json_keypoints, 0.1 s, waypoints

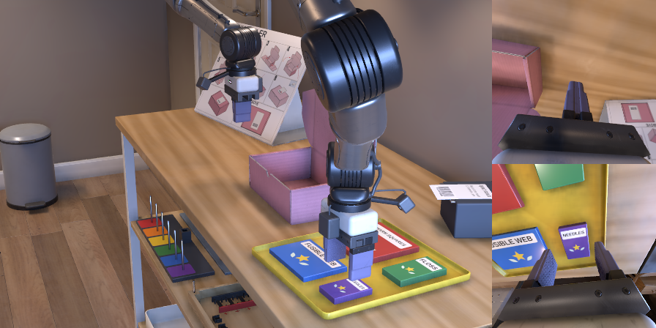R 161 -342 61, 0 0 -100, 8 -100 0, 64. L 210 275 142, 0 0 -100, 1 100 0, 0. Base. Camera -397 -1339 645, 34 88 -34, 93 -36 -1
{"right": {"points": [161.3, -341.7, 180.6, 158.1, -299.8, 60.6, 164.7, -383.8, 60.6]}, "left": {"points": [210.1, 275.0, 262.2, 210.5, 284.8, 142.2, 210.3, 264.8, 142.2]}, "base": [0.0, 0.0, 0.000]}

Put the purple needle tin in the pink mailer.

{"right": {"points": [159.5, -346.3, 155.6, 156.4, -304.4, 35.6, 162.8, -388.5, 35.6]}, "left": {"points": [210.1, 276.2, 263.0, 210.5, 285.9, 143.0, 210.1, 265.9, 143.1]}, "base": [0.0, 0.2, 0.000]}
